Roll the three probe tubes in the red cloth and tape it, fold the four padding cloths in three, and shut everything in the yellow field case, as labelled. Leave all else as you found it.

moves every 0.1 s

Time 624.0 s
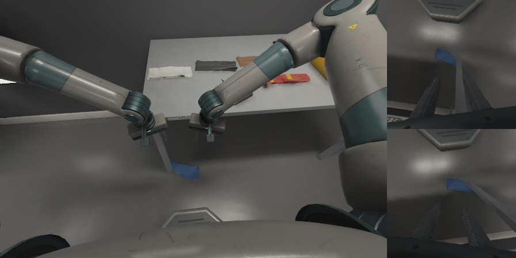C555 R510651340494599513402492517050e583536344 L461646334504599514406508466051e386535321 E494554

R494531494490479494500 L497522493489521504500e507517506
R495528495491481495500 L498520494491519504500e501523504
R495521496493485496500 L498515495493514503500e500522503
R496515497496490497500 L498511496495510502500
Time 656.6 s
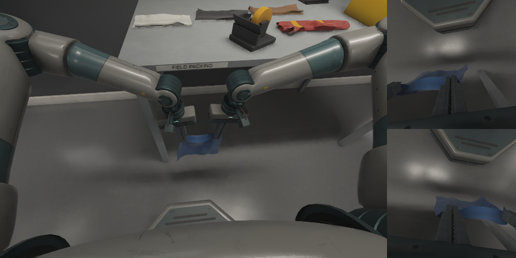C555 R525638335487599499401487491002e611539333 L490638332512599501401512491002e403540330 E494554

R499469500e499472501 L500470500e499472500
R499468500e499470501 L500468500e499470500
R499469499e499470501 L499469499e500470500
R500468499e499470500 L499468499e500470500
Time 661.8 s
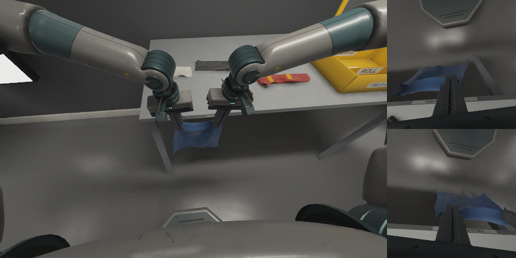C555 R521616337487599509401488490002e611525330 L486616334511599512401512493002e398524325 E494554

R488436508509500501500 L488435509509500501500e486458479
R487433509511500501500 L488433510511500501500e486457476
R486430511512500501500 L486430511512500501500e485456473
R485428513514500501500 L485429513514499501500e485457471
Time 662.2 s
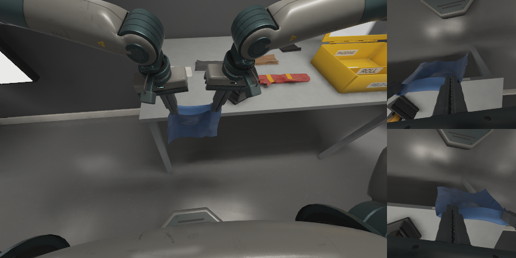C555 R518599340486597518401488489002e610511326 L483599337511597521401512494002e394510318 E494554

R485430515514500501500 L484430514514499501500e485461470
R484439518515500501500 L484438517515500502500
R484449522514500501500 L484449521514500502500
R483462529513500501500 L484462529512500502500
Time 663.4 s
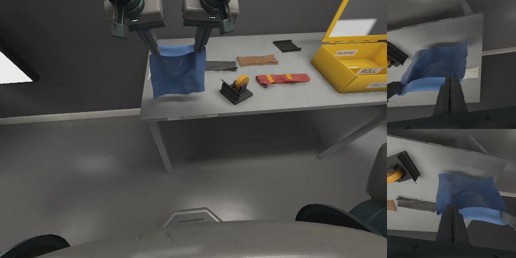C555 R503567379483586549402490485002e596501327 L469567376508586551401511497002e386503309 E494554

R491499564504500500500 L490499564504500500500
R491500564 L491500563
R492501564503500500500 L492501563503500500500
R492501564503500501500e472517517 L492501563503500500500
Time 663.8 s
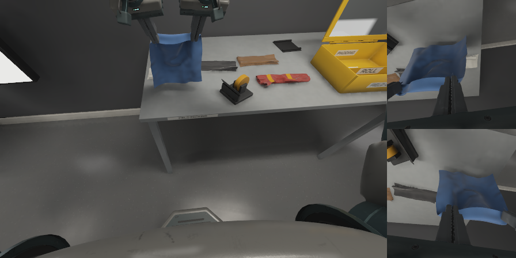C555 R500566399483584551402490484002e589506333 L465566396508584553401511498002e389507314 E494554

R493502563503500501500 L492502563
R493503562 L493503563503500500500
R494506561 L494505561
R494509557502500500500 L495509557
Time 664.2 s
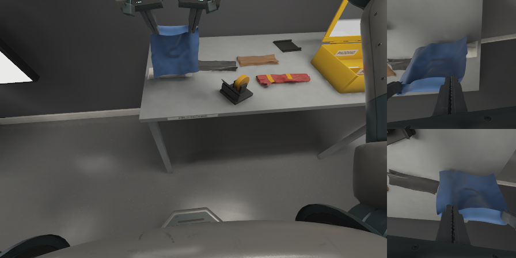C555 R498567419483583553402490484002e580511337 L463567415508583555401511498002e397513320 E494554

R495512550 L496512550e532520521
R497511538 L497512538
R498509526 L498508525
L499504513
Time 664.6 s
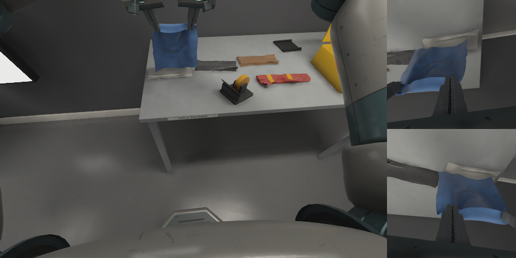C555 R497571435483583553402490484002e572517341 L461571431508583556401511498002e405518325 E494554

R500502505
hold
hold
R500499499
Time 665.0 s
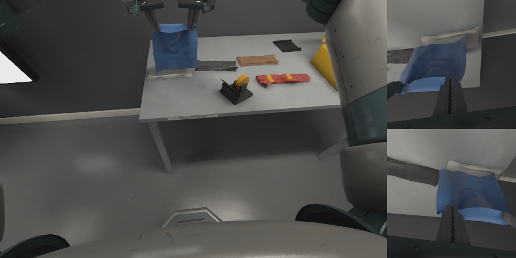C555 R497572437483582554402490484002e571518341 L461572433508582556401511498002e406519326 E494554

hold
hold
hold
R500498497
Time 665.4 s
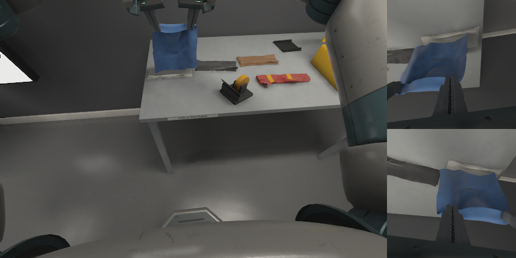C555 R497572437483582554402490484002e570518341 L461572433508582556401511498002e406519326 E494554

L501498498
R500498497
hold
hold
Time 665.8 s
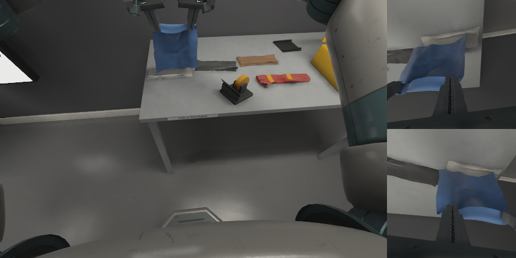C555 R496572436483582554402490484002e571518341 L462572433508582556401511498002e406519326 E494554

hold
hold
hold
hold
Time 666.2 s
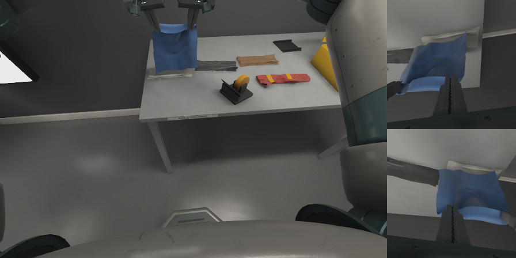C555 R496572436483582554402490484002e571518341 L462572433508582556401511498002e406519326 E494554

hold
hold
hold
hold
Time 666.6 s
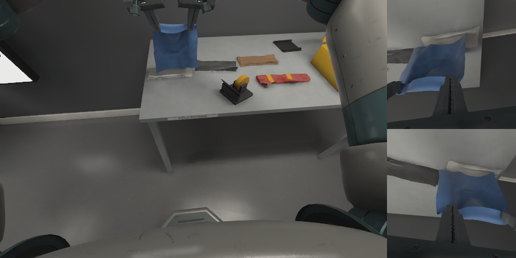C555 R496572436483582554402490484002e571518341 L462572433508582556401511498002e406519326 E494554

hold
hold
hold
hold
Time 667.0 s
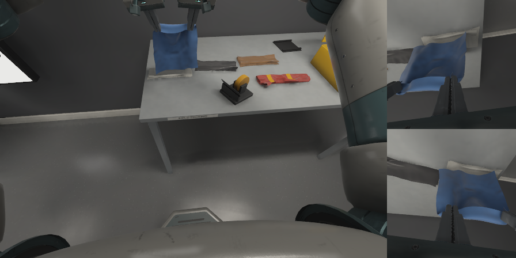C555 R496572436483582554402490484002e571518341 L462572433508582556401511498002e406519326 E494554

hold
hold
hold
hold
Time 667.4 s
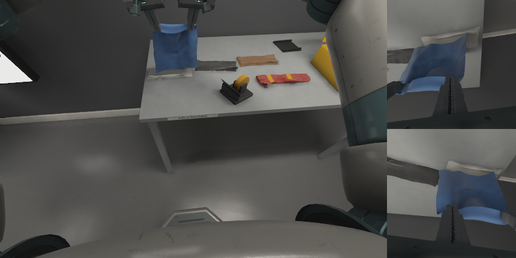C555 R496572436483582554402490484002e571518341 L462572433508582556401511498002e406519326 E494554

hold
hold
hold
hold
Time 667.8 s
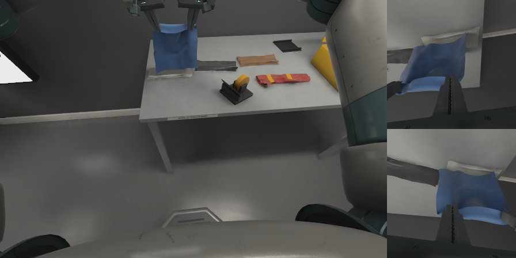C555 R496572436483582554402490484002e571518341 L462572433508582556401511498002e406519326 E494554

hold
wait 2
R500501501 L500502501
R500505504 L500505504
R499511508499500500500 L499511508499499500500
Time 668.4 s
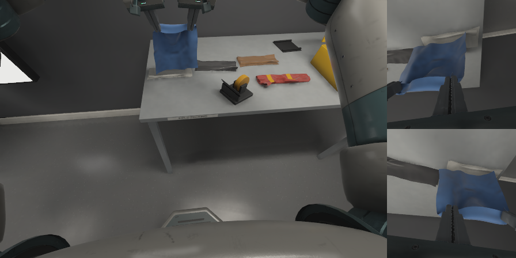C555 R496572437483583554402490484002e570518342 L462572434508582556401511498002e406519326 E494554

R499517509498500500500 L499517509
R500521501 L500521500498500500500
R501523489498500500500 L502523489498500500500
R503523476498500500500 L503523476497500500500
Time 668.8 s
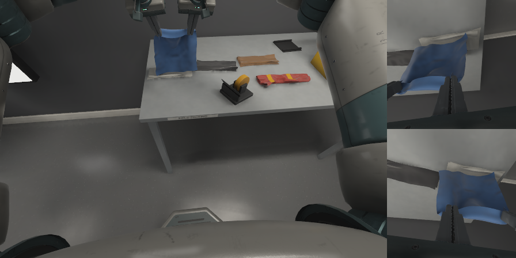C555 R496578438483584552402490484002e569522342 L461578435508583555401511497002e407523327 E494554

R504522466497500500500 L504522467497500500500
R504522463495500499500 L503522463495500500500
R504522463494500499500 L503522463494500500500
R503522464493500499500 L503522464494500499500
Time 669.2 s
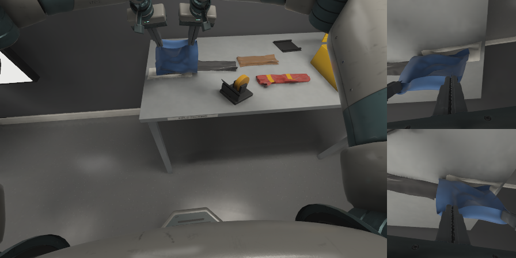C555 R497585428484585549402490485002e575522342 L462586425508585551401511497002e401523326 E494554

R503522465493500500500 L503522465494500499500
R504522464493500500500e511503499 L504522464493500499500
R504521464493500499500 L503522464493500499500
R504522464493500499500 L504522464492500499500
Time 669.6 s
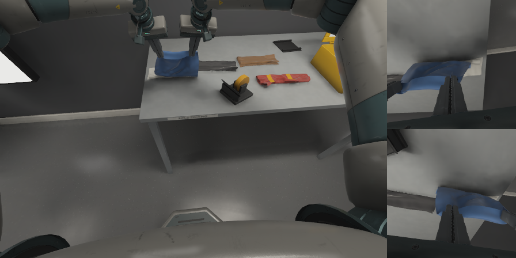C555 R498592419484588544402489486002e580523341 L463592416508588547401511496002e397525324 E494554

R504522465492499499500 L503522465492500499500
R504523465492499499500 L503523466491500499500
R504524465491500499500 L504523466491500500500e496506499
R503524465491500499500 L504524465491500500500e497507500
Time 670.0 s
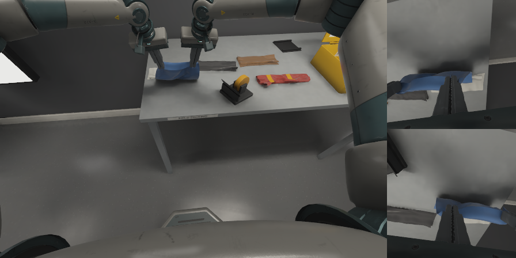C555 R499599409485592537402489486002e583524341 L464599406509592539401512495002e394527323 E494554

R503524465491500499500 L504524465491500500500e497507500
R504524466491500499500 L503524465491500499500
R504524466491500499500 L503524466491500499500
R503524466491500499500 L503524466491500499500
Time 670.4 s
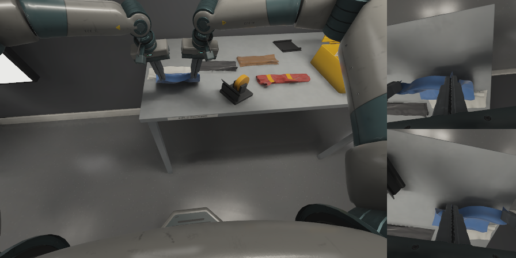C555 R500608397486595527401489488002e585527341 L465608394510595529401512494002e392528323 E494554

R503524466491500499500 L504524466491500499500
R503525466490500499500 L504524466490500499500
R504525466490500499500 L504525466490500499500
R504525466489500499500e502513502 L503525466489500499500
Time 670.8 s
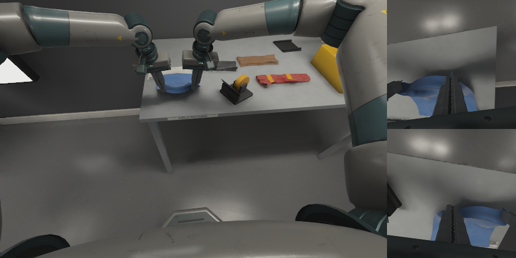C555 R501615387487598517401488489002e586530342 L466616384511597520401512493002e390532323 E494554

R504525466490499499500 L503525466489500499500
R503525466490499499500 L503525467490500499500
R503525468490500499500 L503526468490500499500
R503524470491500499500 L503524471491500499500
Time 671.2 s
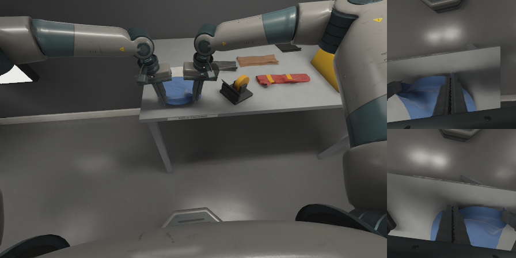C555 R502624377487599507401488490002e587534342 L467624374512599509401512492002e389537323 E494554

R503522474492500500500 L503522474493500499500e501512502
R502517480495500500500 L502517479495500499500
R501511486496500500500 L501512485496500499500
R501506491
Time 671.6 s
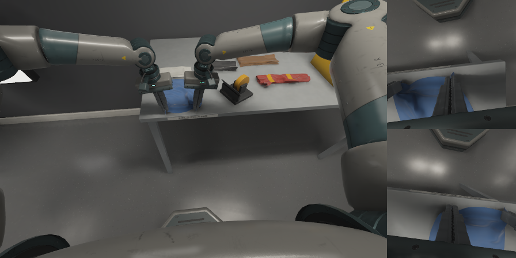C555 R502630370488599500401488491002e588538343 L468630367513599502401513491002e389539323 E494554

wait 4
R500499499
hold
hold
R500500499
hold
hold
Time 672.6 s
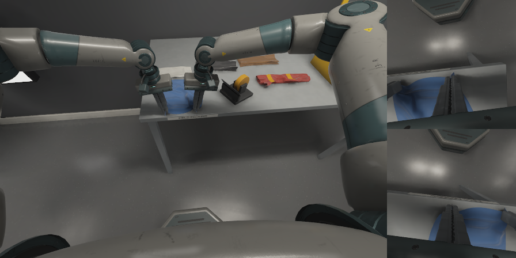C555 R503631369488599499401488491002e588539343 L468631366513599501401513491002e389540323 E494554

R500503499 L501503499
R500507499 L501507499
R500509499 L501509498
R501509498500500500510 L500509498501500500510
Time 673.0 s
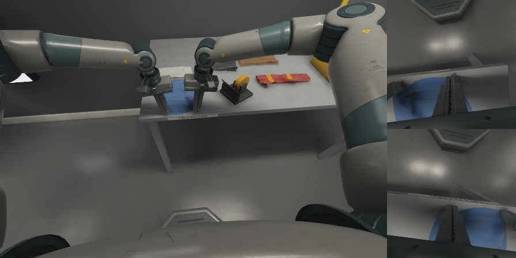C555 R502632369488599498401488491002e587540343 L468632366513599501401513491002e389541324 E494554

R502508498500500500507 L498506498501500500507
R503504498501500500505 L497503498501500500503
R505500498 L495501497
R506501499500500500509 L494501497500500501511
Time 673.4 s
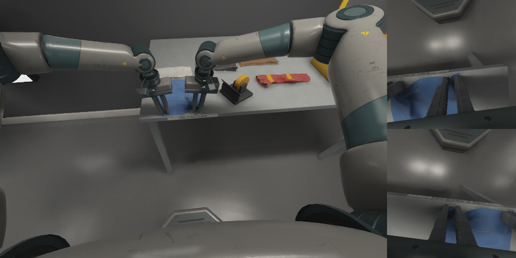C555 R503633369488599499401488491025e588541343 L467633366513599502401513491025e388542324 E494554

R507500500 L493501498
R507500500500500500509 L493501498499500500510
R508500500 L493500498
R508500500500500500509 L492501498500500500509
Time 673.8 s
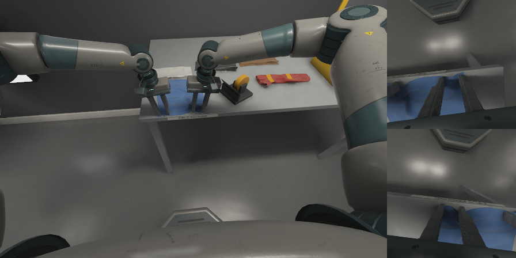C555 R505633369488599499401488491042e590541343 L465633366513599501401513491043e387541323 E494554

R508500500 L492501498500500500500
R508500500500500500510e503499499 L492501498500500500509
R508500500 L492501498
R508500500 L492500498
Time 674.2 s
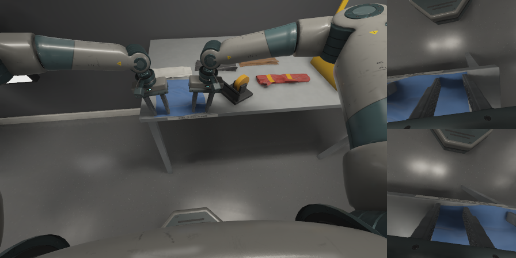C555 R507633369488599499401488491052e591540342 L463633365513599501401513491051e385541322 E494554

R507496500 L492497498
R506491500 L494492498
R504483500500500499500 L496484499500500501500
R503478499500500498500 L497478499500500502500
